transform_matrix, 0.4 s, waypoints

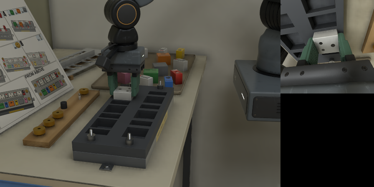R 486 220 62, -1 0 -100, 99 -12 -1, 44. Base. Camera 345 1098 381, 11 -93 -35, -99 -11 -1
matrix: 0.117 0.993 -0.005 0.486 0.993 -0.117 0.003 0.220 0.002 -0.006 -1.000 0.062; gripper: 0.044
base: 0.000 0.000 0.000

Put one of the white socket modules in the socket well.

matrix: 0.117 0.993 -0.007 0.486 0.993 -0.117 0.002 0.220 0.001 -0.007 -1.000 0.050; gripper: 0.034
